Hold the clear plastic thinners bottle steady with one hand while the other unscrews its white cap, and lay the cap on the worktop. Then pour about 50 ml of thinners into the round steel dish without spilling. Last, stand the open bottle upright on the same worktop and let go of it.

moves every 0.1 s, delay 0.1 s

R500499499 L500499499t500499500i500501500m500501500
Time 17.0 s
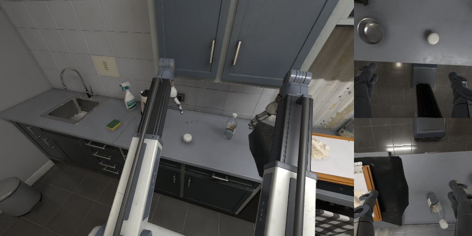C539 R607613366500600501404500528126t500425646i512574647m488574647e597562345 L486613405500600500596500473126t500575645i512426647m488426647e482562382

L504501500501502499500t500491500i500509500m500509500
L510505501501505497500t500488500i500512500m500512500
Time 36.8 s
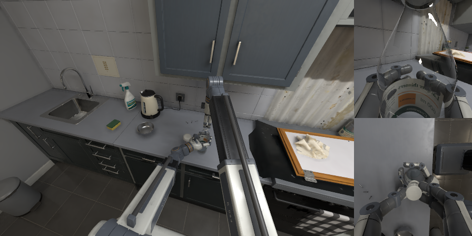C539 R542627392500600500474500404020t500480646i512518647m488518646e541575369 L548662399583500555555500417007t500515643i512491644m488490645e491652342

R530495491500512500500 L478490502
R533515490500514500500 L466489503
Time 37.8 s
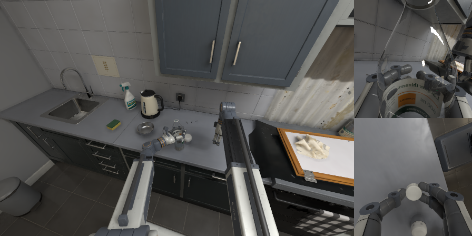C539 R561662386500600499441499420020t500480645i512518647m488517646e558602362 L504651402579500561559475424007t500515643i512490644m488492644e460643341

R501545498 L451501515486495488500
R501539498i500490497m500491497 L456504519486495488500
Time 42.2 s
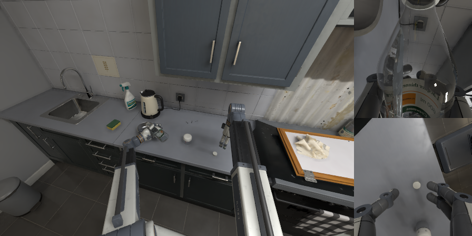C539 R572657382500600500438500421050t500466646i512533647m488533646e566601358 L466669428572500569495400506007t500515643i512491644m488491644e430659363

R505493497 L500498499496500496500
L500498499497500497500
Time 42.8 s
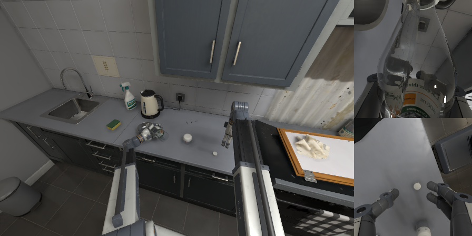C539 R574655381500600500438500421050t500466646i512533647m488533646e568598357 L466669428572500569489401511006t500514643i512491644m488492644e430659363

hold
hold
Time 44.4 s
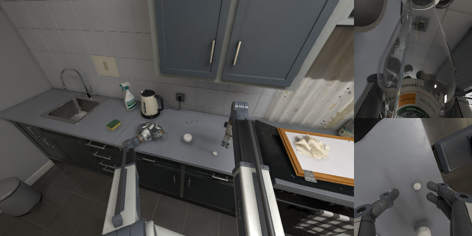C539 R574655381500600500438500421050t500466646i512533647m488533646e568598357 L466669428572500569492401509006t500514643i512491644m488492644e430659363

L500496499511500510500
L501495499513500512500
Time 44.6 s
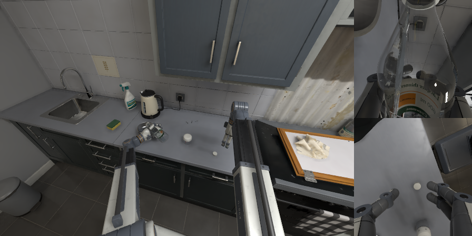C539 R574655381500600500438500421050t500466646i512533647m488533646e568598357 L466668428572500569498400502006t500514643i512491644m488492644e430659363

L501493499514500513500
L500491499514500514500
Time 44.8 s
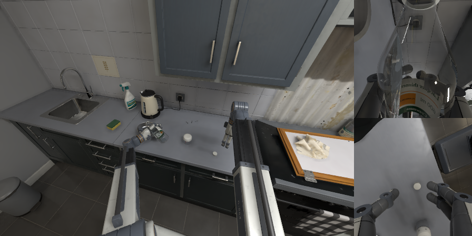C539 R574655381500600500438500421050t500466646i512533647m488533646e568598357 L466668428572500569507401492006t500514643i512492644m488492644e430658363

L500490499514500514500
L500489498514500513500
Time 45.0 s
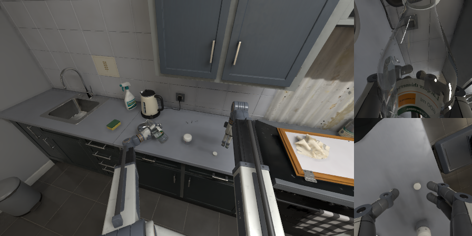C539 R574655381500600500438500421050t500466646i512533647m488533646e568598357 L466666428572500569517403482006t500514643i512492644m488492644e430657363

L501488498514500513500
L502488497514500513500
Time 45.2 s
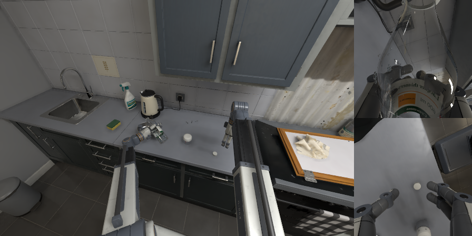C539 R574655381500600500438500421050t500466646i512533647m488533646e568598357 L466664428572500569526407473006t500514643i512492644m488492644e430656363

L503490496514500513500
L503492496513500513500
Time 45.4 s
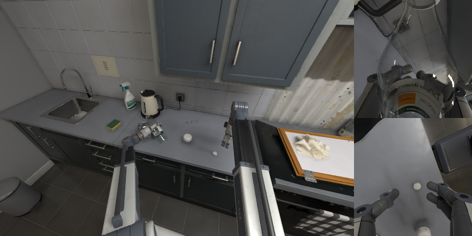C539 R574655381500600500438500421050t500466646i512533647m488533646e568598357 L467662427572500569535414463006t500514643i512492644m488492644e430654362

L503493496513500513500
L504494496514500513500
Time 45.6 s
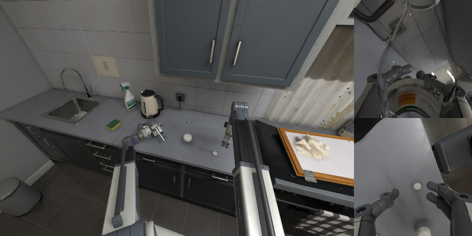C539 R574655381500600500438500421050t500466646i512533647m488533646e568598357 L467661427572500569543421456006t500514643i512492644m488492644e431653362

L504496496514500513500
L504497495514500514500
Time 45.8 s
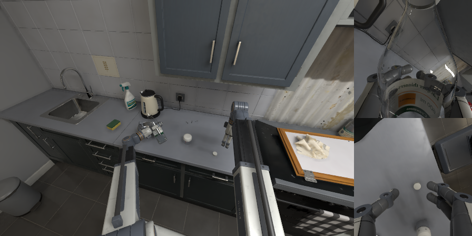C539 R574655381500600500438500421050t500466646i512533647m488533646e568598357 L468660426572500569550431448006t500514643i512492644m488492644e431652361

L504498495514500514500
L504498495514500513500
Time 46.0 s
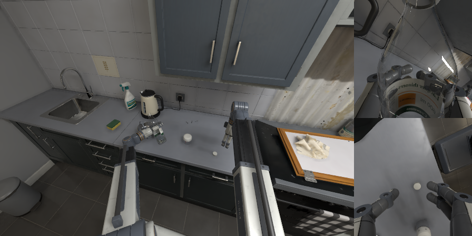C539 R574655381500600500438500421050t500466646i512533647m488533646e568598357 L469660425572500569556442441006t500514643i512492644m488492644e432652360

L503498496514500513500
L503498496514500513500
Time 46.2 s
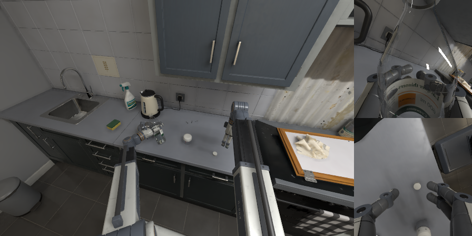C539 R574655381500600500438500421050t500466646i512533647m488533646e568598357 L469660424572500569561454436006t500514643i512492644m488492644e433651359

L503499496514500513500
L503499496514500513500
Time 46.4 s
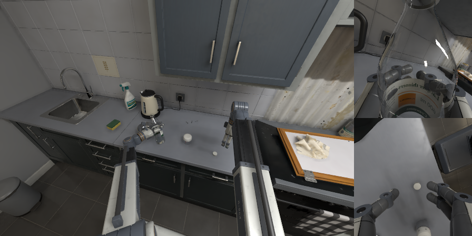C539 R574655381500600500438500421050t500466646i512533647m488533646e568598357 L470660424572500569565467432006t500514643i512492644m488492644e433651359

L502498497514500514500
L502498498513500513500
